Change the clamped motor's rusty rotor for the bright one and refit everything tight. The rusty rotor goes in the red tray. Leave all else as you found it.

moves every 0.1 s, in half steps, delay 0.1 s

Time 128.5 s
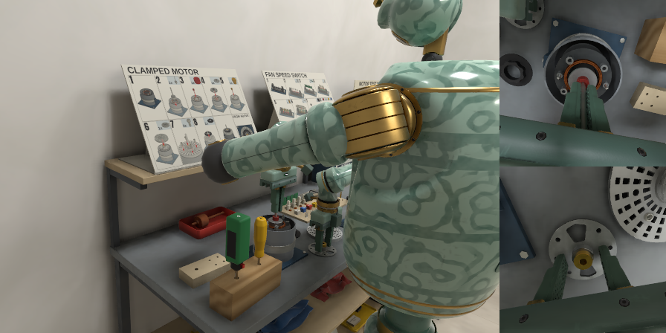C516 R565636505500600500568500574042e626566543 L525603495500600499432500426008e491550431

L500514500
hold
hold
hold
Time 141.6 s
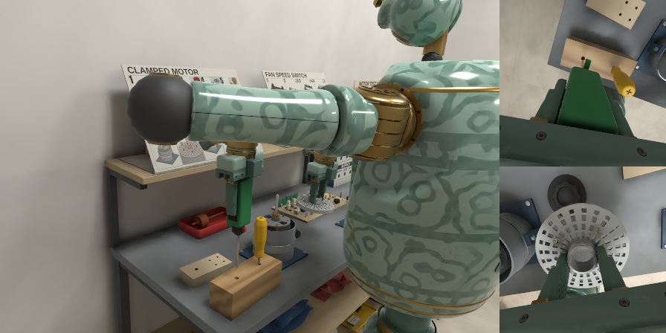C516 R558602522491600503568504573036e630549553 L500579434500600500556500583043e476516367

R441434447504500506500
R439438444505500504500
R438442443507500505500
R436448443507500505500
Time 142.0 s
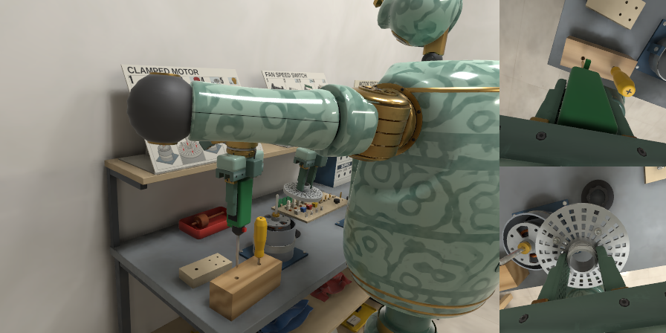C516 R545588511488599507568503574036e612542552 L500579434500600500556500583043e476516367

R433454439507500505500
R433466438507498505500e409474457
R440496442507498505500e424500451
R451526453504500501500
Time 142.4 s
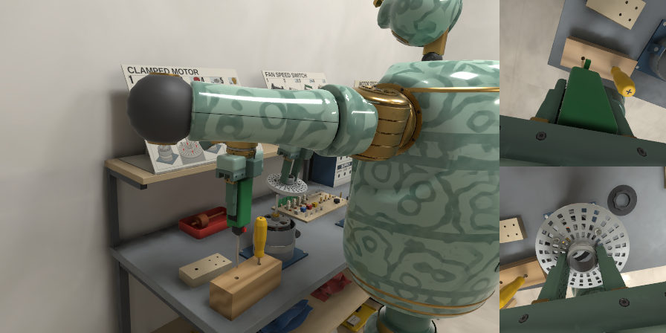C516 R531580498485598512567501574036e591534545 L500579434500600500556500583043e476516367

R471552475493500491500
R490564492482500481500
R501564503480500480500
R503558503482500485500
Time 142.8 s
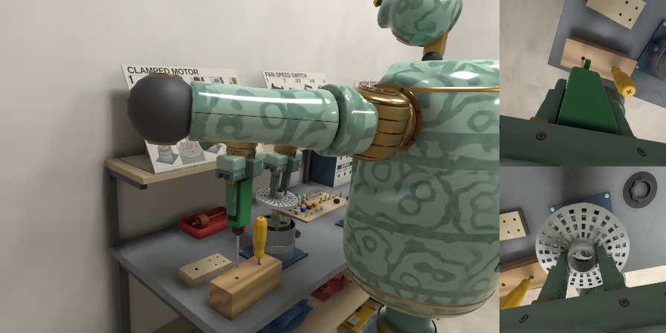C516 R526591493495600506567500574036e584541538 L500579434500600500556500583043e476516367

R502548501490500492500
R503538499497500497500
R503522499
hold
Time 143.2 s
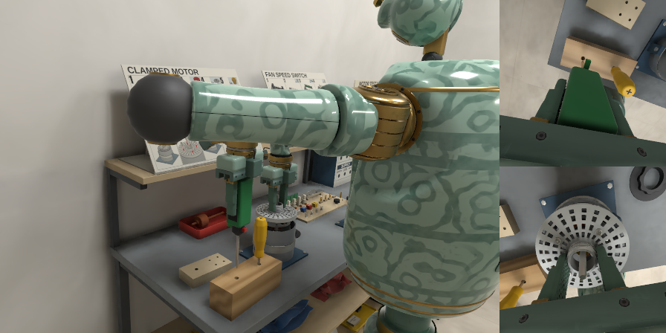C516 R526601493500600499567500574036e585548536 L500579434500600500556500583043e476516367

hold
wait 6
R502506501
R501510503
R500512500
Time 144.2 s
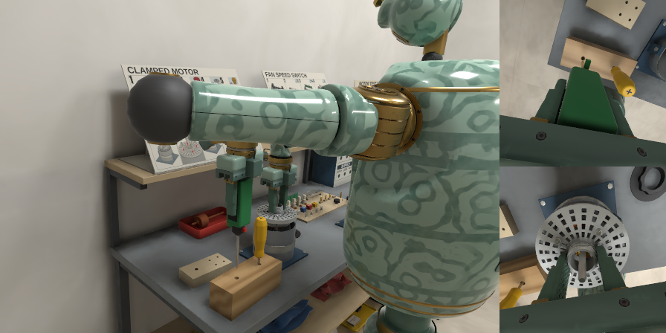C516 R526602494500600499567500574036e586549536 L500579434500600500556500583043e476516367

R500510500
R501510498
R502508501
R502508501
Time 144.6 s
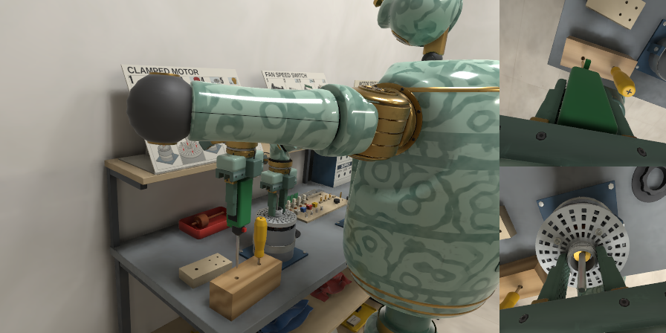C516 R526604494500600499567500574036e586551535 L500579434500600500556500583043e476516367

R502510501
R503510499
R503508499
hold
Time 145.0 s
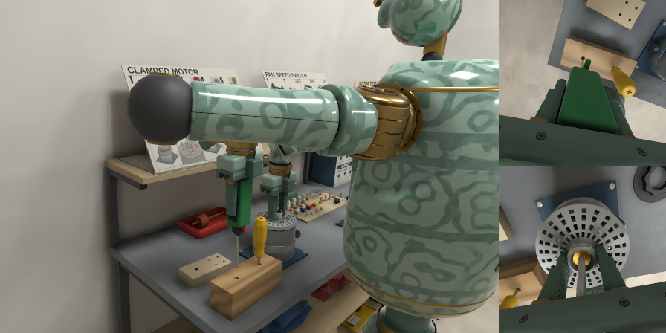C516 R526606494500600499567500574036e586552535 L500579434500600500556500583043e476516367

hold
R503502499500500500536
hold
hold
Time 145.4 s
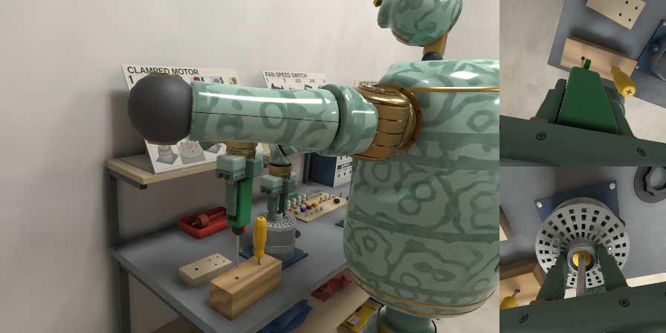C516 R526607494500600500567500574054e587553535 L500579434500600500556500583043e476516367

hold
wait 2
R500472500496504501513
R501448498492510499500
R503448497485518501500
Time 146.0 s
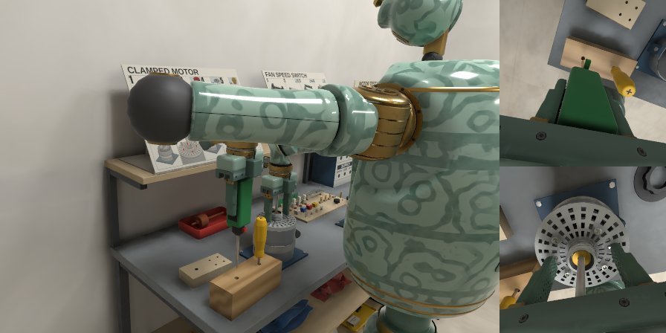C516 R526605494500600498568501573083e587552535 L500579434500600500556500583043e476516367

R505464498478524501500e521498518
R507470498475528499500
R511472500473528499500 L502494505
R513472500475528499500 L510480536501504504500
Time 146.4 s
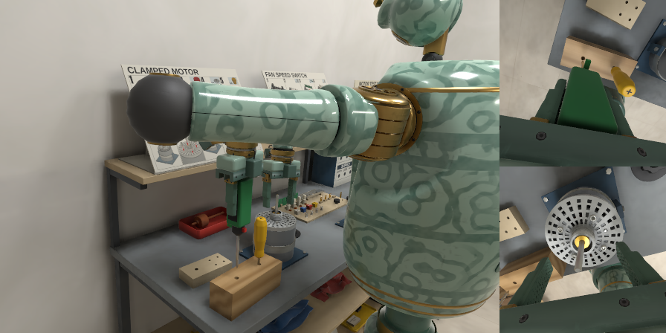C516 R527597493498599485579511560085e590549539 L500579434500600500556500583043e476516367

R515472501475528499500 L520462567500510506500
R515474505474528501500 L526450588500512506500
R517476506474528501500 L526444592500512506500
R518478504474526501500 L533448591501512504500
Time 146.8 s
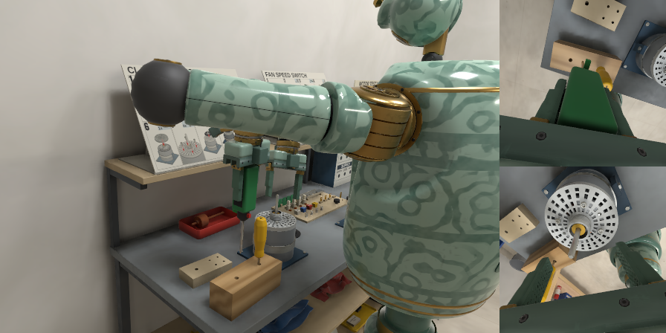C516 R530591494493594467589521540085e598550544 L503572446497600499560502580043e474511382

R518476502475526499500 L542456590501514503500
R518476504475528499500 L550468590502514501500
R517478506474528501500 L559480589501514498500
R519480507474528501500 L564490589501512496500
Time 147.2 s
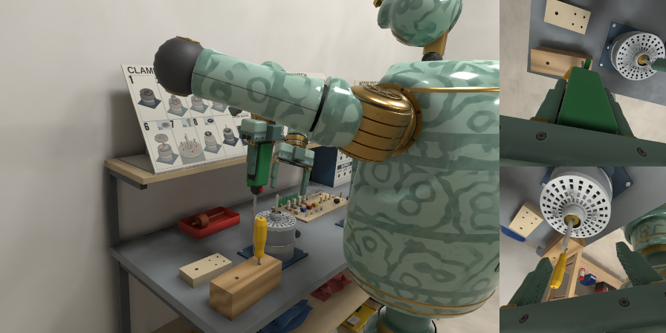C516 R533586495485587453595526517085e608552547 L511564465495600499568504574043e476502405

R519478507475528499500 L563498584502512494500
R519478507475528499500 L549514569502512494500e524524575
R517478506474528501500 L536528547502510494500
R517478506474526501500 L517524523502506494500
